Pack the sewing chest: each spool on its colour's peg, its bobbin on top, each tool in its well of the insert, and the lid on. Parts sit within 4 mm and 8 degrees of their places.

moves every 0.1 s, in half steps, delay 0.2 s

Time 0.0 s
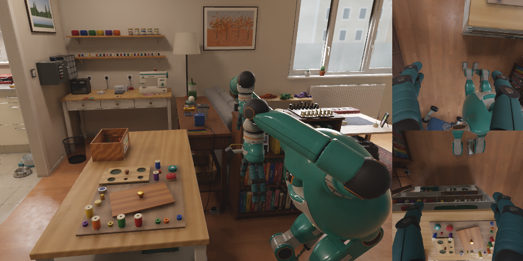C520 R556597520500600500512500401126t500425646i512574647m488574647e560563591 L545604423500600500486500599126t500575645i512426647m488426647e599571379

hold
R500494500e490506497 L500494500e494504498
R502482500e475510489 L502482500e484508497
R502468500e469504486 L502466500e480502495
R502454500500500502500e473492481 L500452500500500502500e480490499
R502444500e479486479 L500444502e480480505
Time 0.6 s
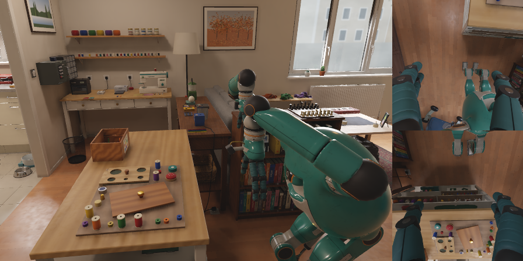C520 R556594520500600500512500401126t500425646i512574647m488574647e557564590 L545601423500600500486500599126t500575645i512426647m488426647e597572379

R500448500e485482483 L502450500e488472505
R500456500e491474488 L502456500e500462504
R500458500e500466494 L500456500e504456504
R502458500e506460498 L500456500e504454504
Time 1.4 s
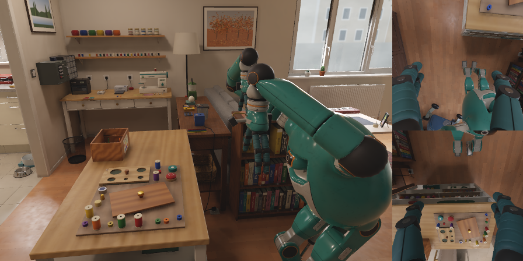C520 R556573520499600499512500401126t500425646i512574647m488574647e554552585 L546580423499600500486500599126t500575645i512426647m488426647e594558380

hold
R498504500
hold
L500496500500500500500
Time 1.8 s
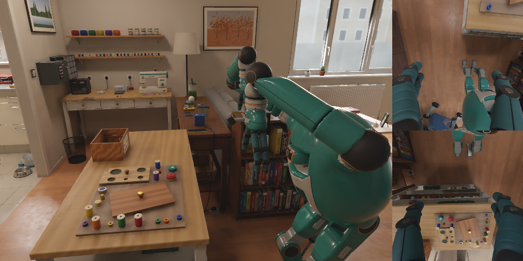C520 R556573520501600500512500401126t500425646i512574647m488574647e554549586 L545580423500600500486500599126t500575645i512426647m488426647e595555380

L500498500
R498500498
R494502496498500502500
R488504493496502504500
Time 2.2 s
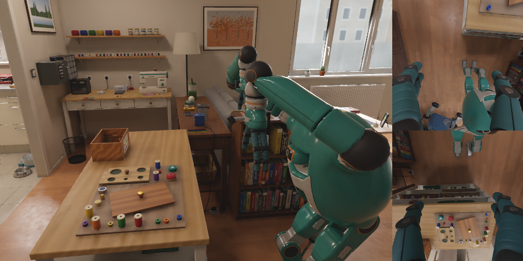C520 R556572520500600499512499401126t500425646i512574647m488574647e554549586 L545579423500600500486500599126t500575645i512426647m488426647e595555380

R481506491494504506500
R475510487492504508500
R467512484491504513500e502502508
R459514480489506515500e502502508
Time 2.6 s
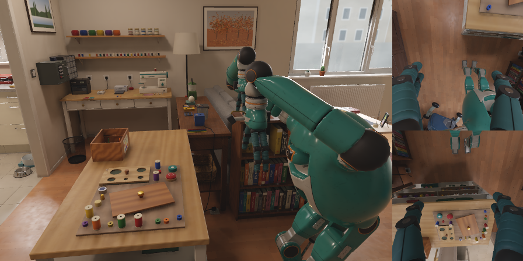C520 R552574519497600496510497401126t500425646i512574647m488574647e554550586 L545579423500600500486500599126t500575645i512426647m488426647e595555380

R453514479487506517500e500506508
R445514479485504521500e501510514
R437514479483504525500e501512514
R431512480483504527500e501512514
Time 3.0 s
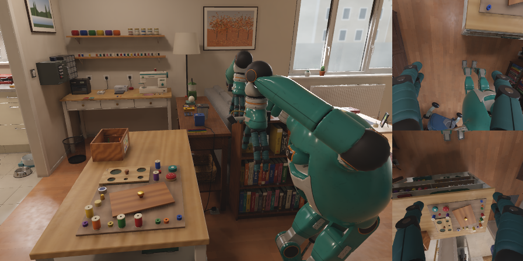C520 R543577514485598488507489401126t500425646i512574647m488574647e554551587 L545579423500600500486500599126t500575645i512426647m488426647e595554380

R425510478484504531500e499516514
R419506481484502535500e501514516
R415502485486498537500e503514520
R413496487486496541500e503514518
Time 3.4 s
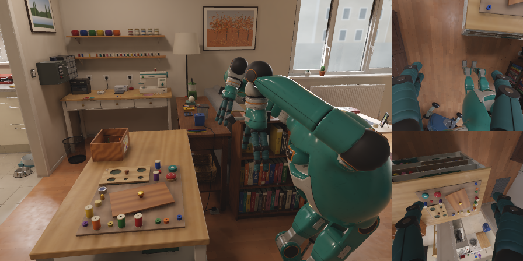C520 R526579509464591477508479403126t500425646i512574647m488574647e554554590 L545579423500600500486500599126t500575645i512426647m488426647e595554380

R413492489488494545500e503516520
R415488491491492549500e503518520
R417484493493490550500e503520520
R426480494497486552500e505518522
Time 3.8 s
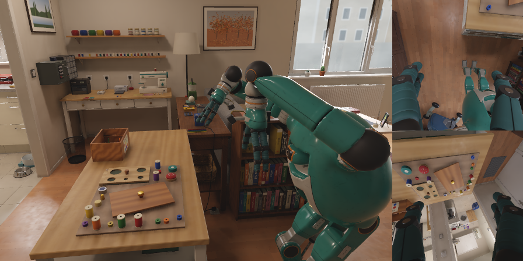C520 R507578506440573468519475405126t500425646i512574647m488574647e554557594 L545579423500600500486500599126t500575645i512426647m488426647e595554380

R436474494501482556500e505520522
R450472493505478558500e505522522
R460478492509476558500e507520522
R473478487513474557500e507520524
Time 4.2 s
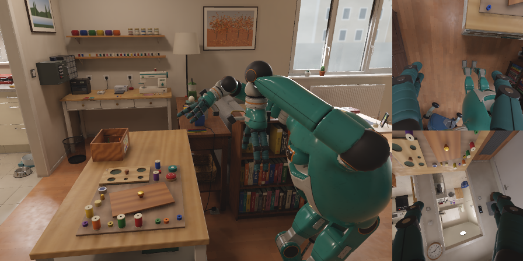C520 R491572504420544459539485409126t500425646i512574647m488574647e555561598 L545579423500600500486500599126t500575645i512426647m488426647e595555380

R487488485519470559500e507522524
R503490480523466559500e511516525
R517504477527466557500e509518524
R527504474529464556500e509518522
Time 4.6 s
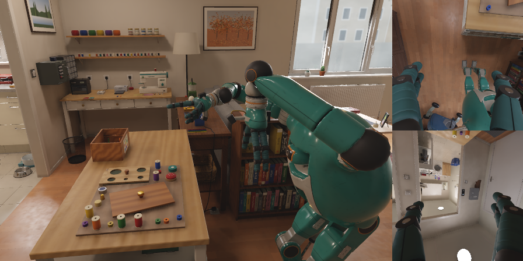C520 R487568501418515444557517420126t500425646i512574647m488574647e557565603 L545579423500600500486500599126t500575645i512426647m488426647e595554380

R531504476531462556500e509518520
R527498480531462558500e509516518 Le498500500
R521492485533464558500e507514512
R514488491535466558500e504508508
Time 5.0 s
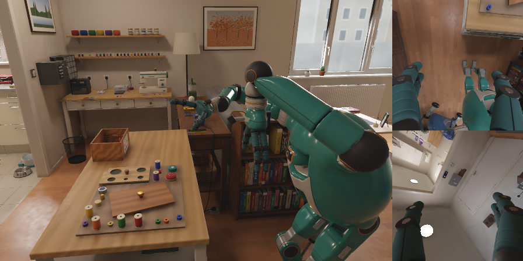C520 R493569495434498425560558445126t500425646i512574647m488574647e559569608 L545579423500600500486500599126t500575645i512426647m488426647e594555380

R502502500539470554500
R493510512545474552500
R485518523549480547500e502504504 Le500498500
R478540533552484541500
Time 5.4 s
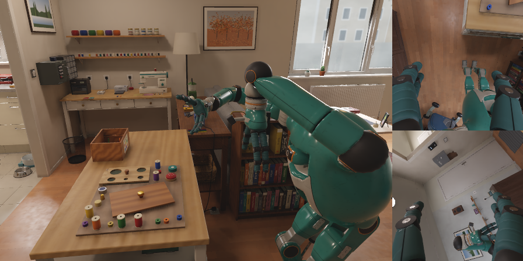C520 R496568494453497412542587475126t500425646i512574647m488574647e560571610 L545579423500600500486500599126t500575645i512426647m488426647e594555380

R474558542558486535500e500502500
R476570543562488529500e500500500
R482574543563490524500e498494496 Le504496500
R488576541563492521500e496492492
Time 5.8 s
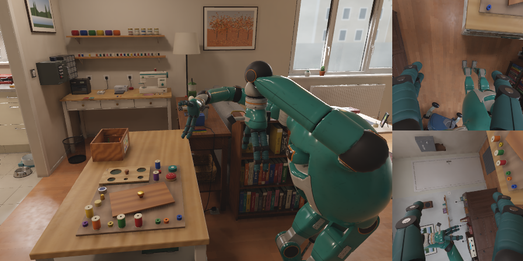C520 R492577500464520409512598516126t500425646i512574647m488574647e561572610 L545579423500600500486500599126t500575645i512426647m488426647e594555380

R494566538561492517500e495482488
R496570540561494513500e493484486
R496556542559494515500e495482488
R494552544555498513500e493486488
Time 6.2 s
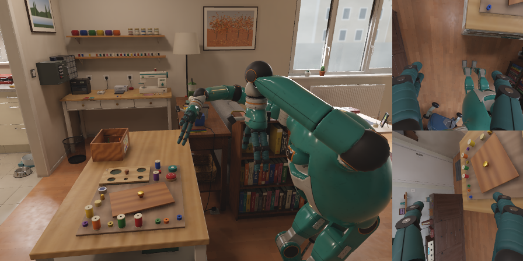C520 R488595511464558427493577564126t500425646i512574647m488574647e560570609 L545579423500600500486500599126t500575645i512426647m488426647e595555380

R491534547551500513500e495484488
R489526547549502513500e495486488
R487518547543504512500
R486510545539506512500
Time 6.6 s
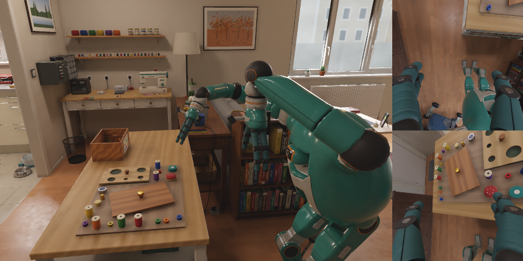C520 R487605522458578454486545588126t500425646i512574647m488574647e559567607 L545579423500600500486500599126t500575645i512426647m488426647e595555380

R486502543535506512500
R488498539531506510500
R488496533525506509500
R489494527521504509500
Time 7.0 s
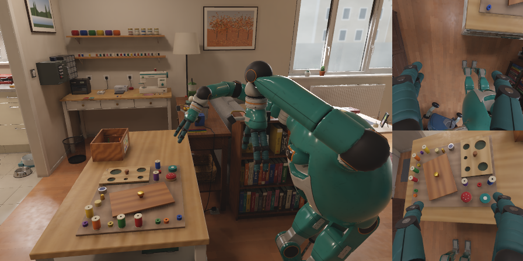C520 R483607533449583478487517598126t500425646i512574647m488574647e558564604 L545579423500600500486500599126t500575645i512426647m488426647e595555380

R491494521516504507500
R495496516512504505500
R497498510
R498498504502500502500
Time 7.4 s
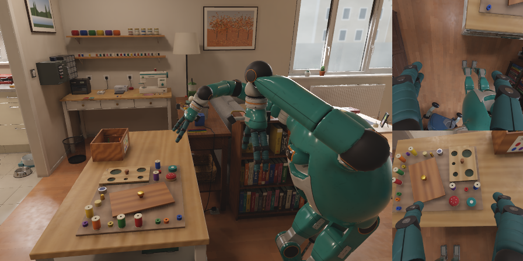C520 R481606538444582492489502599126t500425646i512574647m488574647e558562603 L545579423500600500486500599126t500575645i512426647m488426647e595555380

hold
hold
hold
R499518490502502498500t500508500i500492500m500492500
R499538480502504494500t500512500i500488500m500488500
